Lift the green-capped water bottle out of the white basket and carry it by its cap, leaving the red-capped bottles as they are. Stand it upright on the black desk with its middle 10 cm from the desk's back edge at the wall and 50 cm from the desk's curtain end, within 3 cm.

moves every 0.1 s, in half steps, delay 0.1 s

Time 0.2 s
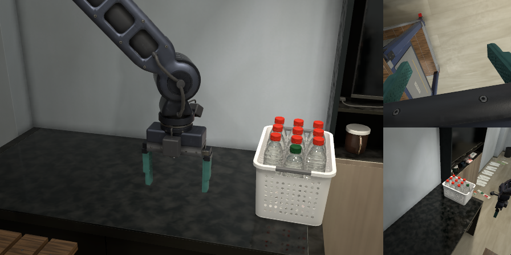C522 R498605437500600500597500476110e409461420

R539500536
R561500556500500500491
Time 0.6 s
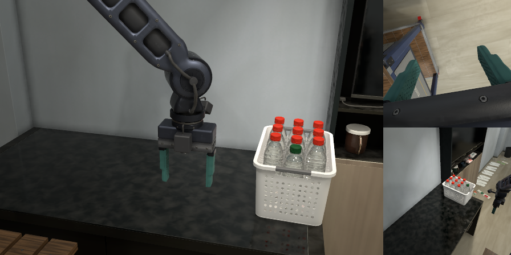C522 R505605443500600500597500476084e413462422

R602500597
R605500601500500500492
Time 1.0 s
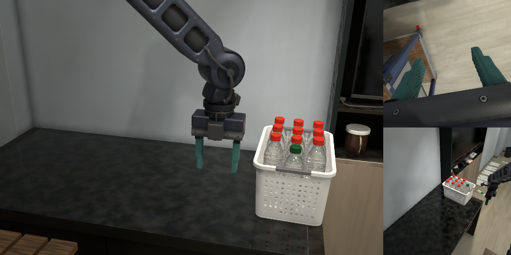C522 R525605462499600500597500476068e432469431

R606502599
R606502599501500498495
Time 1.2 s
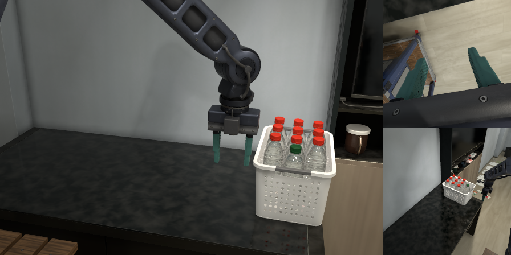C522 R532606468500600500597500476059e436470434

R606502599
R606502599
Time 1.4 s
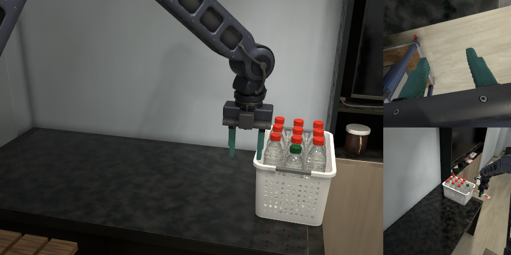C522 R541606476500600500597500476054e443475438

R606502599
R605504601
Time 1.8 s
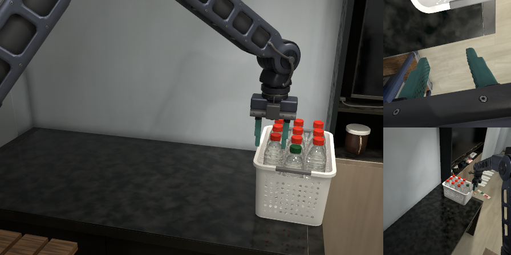C522 R561606495500600500597500476054e461489450

R600506596
R595508590
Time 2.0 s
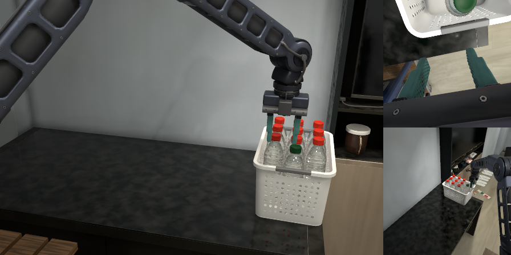C522 R570607503500600500597500476054e467496455

R577508574
R559508555
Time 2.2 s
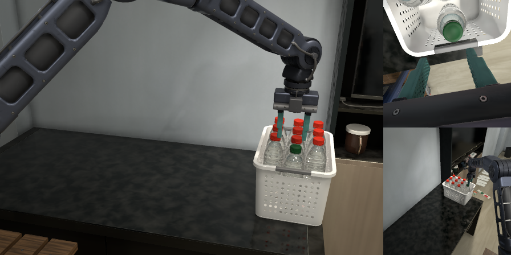C522 R578607510500600500597500476054e473503459

R536504533
hold
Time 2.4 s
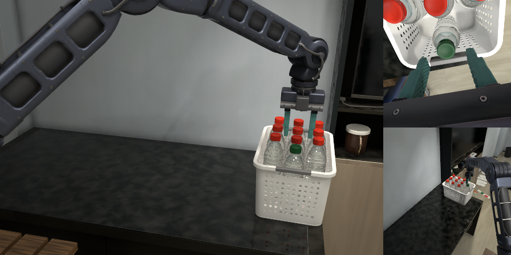C522 R582608514500600500597500476054e476507461

hold
hold
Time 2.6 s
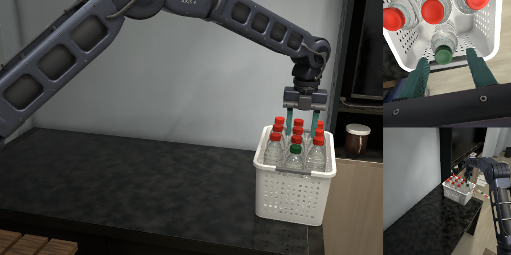C522 R582608514500600500597500476054e476508462

R498502499
R492506494
R486516487
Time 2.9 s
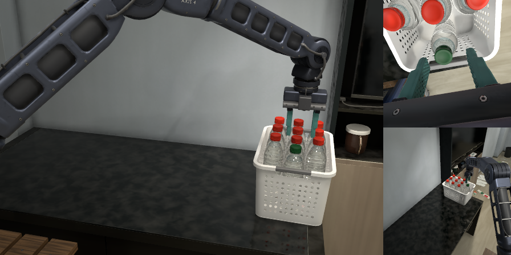C522 R582608514500600500597500476054e476508462

R483532484
R486548487
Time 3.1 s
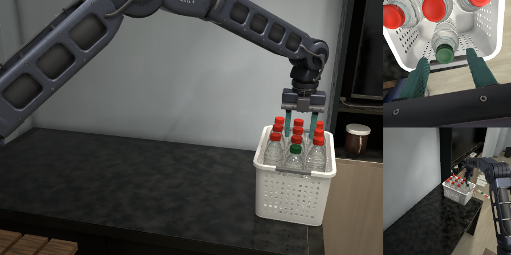C522 R581610513500600500597500476054e476507461

R490548494
R494540498500500500460
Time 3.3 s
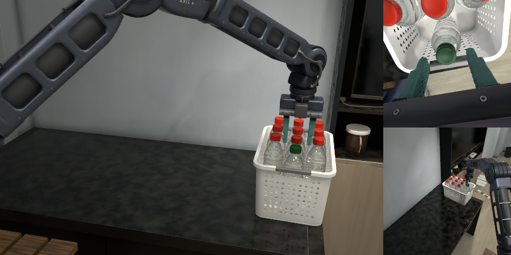C522 R580615512500600500597500476054e476507461

R498524499500500500460
R500514500500500500460
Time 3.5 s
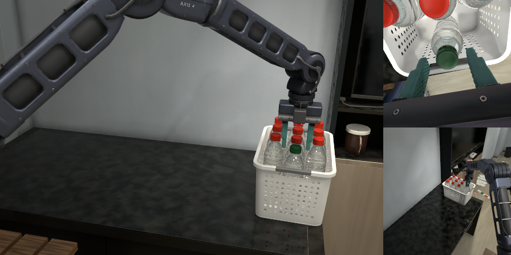C522 R579618512500600500597500476054e477508461

R500506500
hold
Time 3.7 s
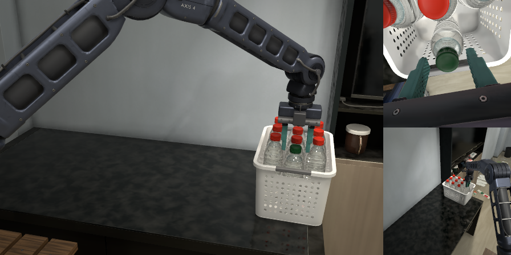C522 R579618512500600500597500476054e477508461

hold
R500498500500500500460
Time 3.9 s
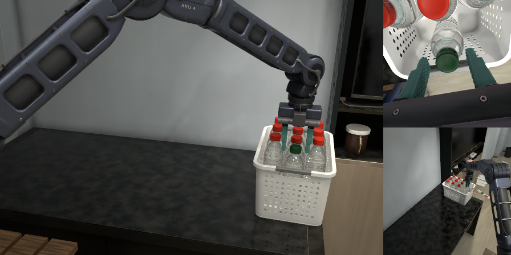C522 R579619512500600500597500476041e477508461

R500498500500500500469
hold
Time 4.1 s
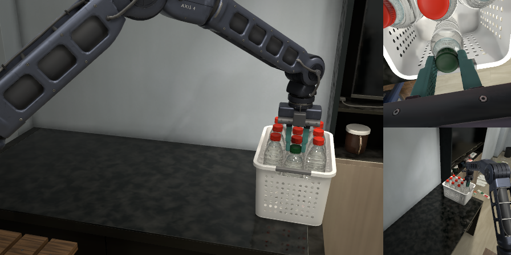C522 R579619512500600500597500476030e477508461

hold
hold
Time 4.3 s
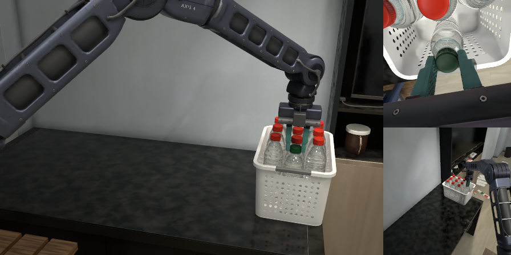C522 R579619512500600500597500476030e477508461

hold
hold
R500496500
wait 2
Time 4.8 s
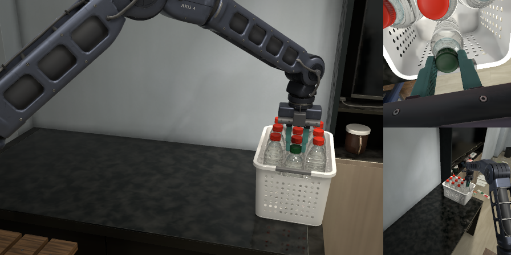C522 R579619512500600500597500476030e477508461

R500484500
R500466500
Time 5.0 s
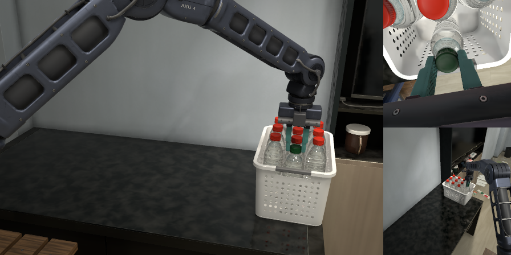C522 R579619512500600500597500476030e477508461

R500436500
R500410500
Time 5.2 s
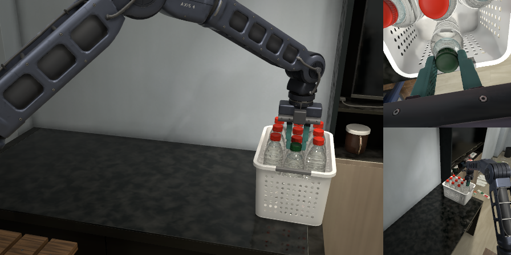C522 R579616512500600500597500476030e476508461

R500382500
R498364499
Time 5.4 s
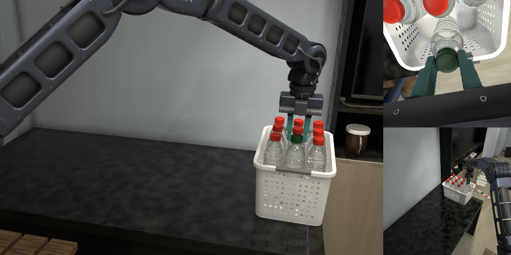C522 R579608512500600500597500476030e475506461

R498354499
R498356499
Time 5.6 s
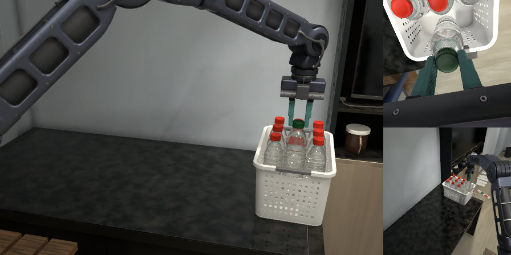C522 R579594512500600500597500476030e471501459

R500356500
R502358501
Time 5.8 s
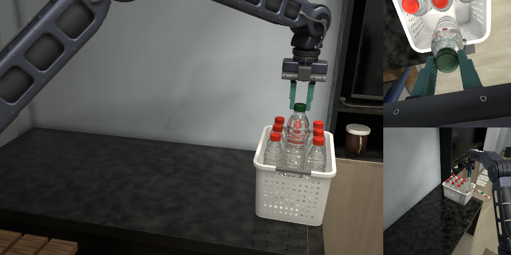C522 R579585512500600500597500476030e470500458

R500364500
R500380500
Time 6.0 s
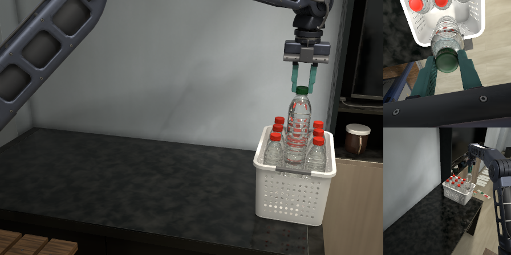C522 R579570512500600500597500476030e468497457

R500406500
R500432500
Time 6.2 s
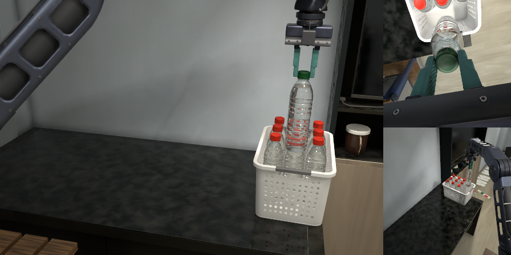C522 R579561512500600500597500476030e467496457

R500462500
hold
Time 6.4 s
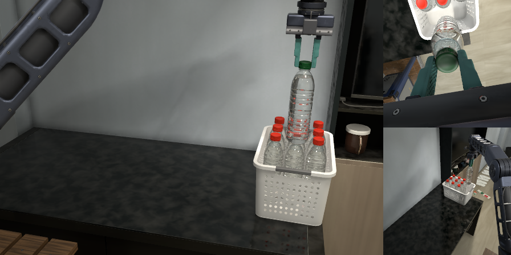C522 R579558512500600500597500476030e467496457

hold
hold
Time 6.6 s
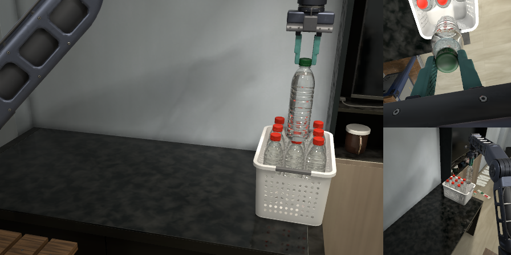C522 R579557512500600500597500476030e467496457

hold
hold
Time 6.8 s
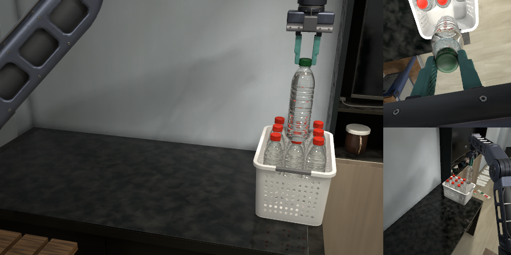C522 R579557512500600500597500476030e467496457

hold
hold
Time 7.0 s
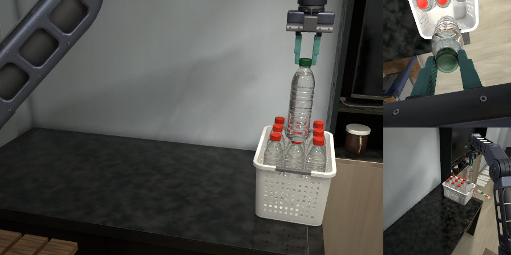C522 R579557512500600500597500476030e467496457

hold
R488498508
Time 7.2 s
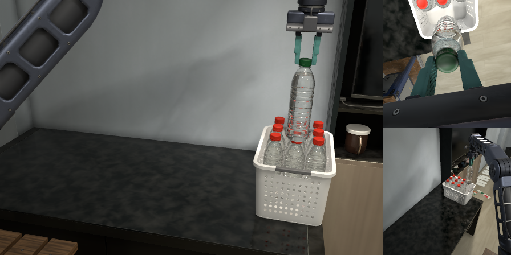C522 R579557512500600500597500476030e467496457

R476498520
R452496543
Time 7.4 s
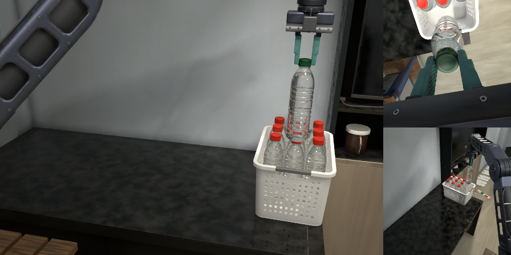C522 R579557513500600500597500476030e467496457

R431496560
R410498579
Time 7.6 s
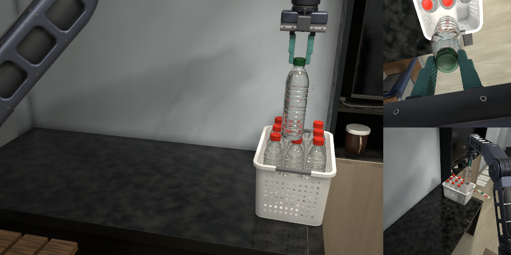C522 R575557516500600500597500476030e465495457

R398496587
R394498592e447470519
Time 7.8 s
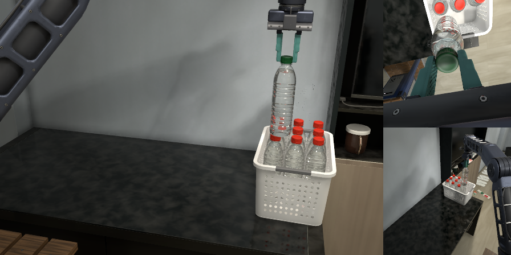C522 R565557525500600500597500476030e458490460

R391500593
R394500592
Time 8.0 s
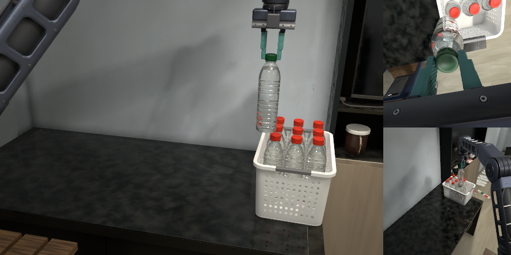C522 R558557531500600500597500476030e455489461

R393502594
R393502594
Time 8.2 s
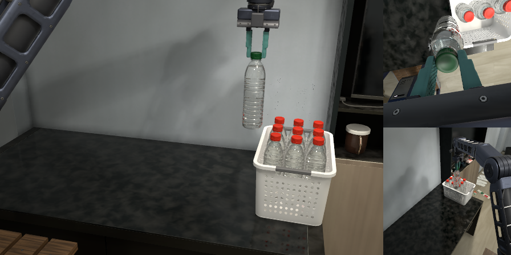C522 R547558541500600500597499476030e449486464

R391504593
R391506593
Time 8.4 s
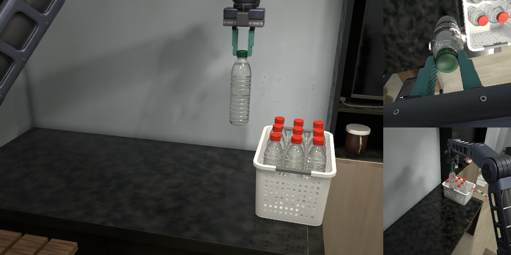C522 R540559547500600500597500476030e447485465

R393506594
R393510594
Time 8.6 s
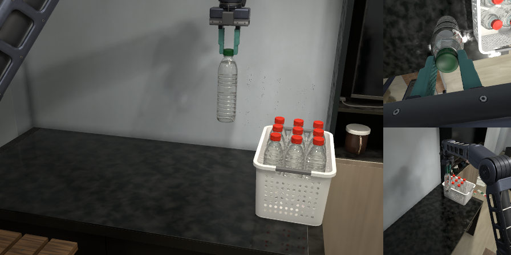C522 R529559557500600500597500476030e441484469

R393510594
R394510592
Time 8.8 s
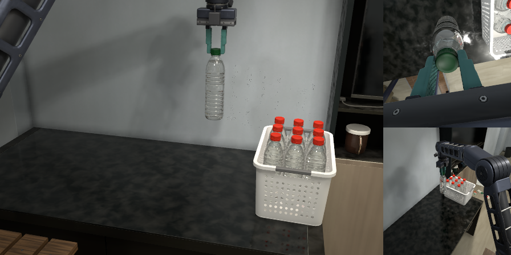C522 R522560563500600500597500476030e439484471

R394514592
R394516592
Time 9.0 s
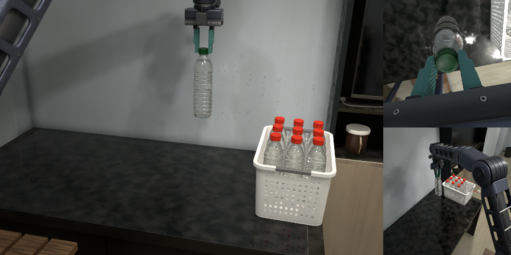C522 R513561571500600500597500476030e436484474

R394518592
R394520592
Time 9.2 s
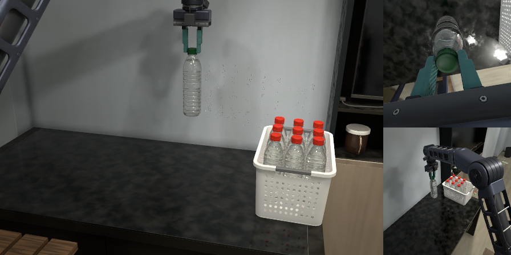C522 R504563579500600500597500476030e433484477

R394522592
R394526592
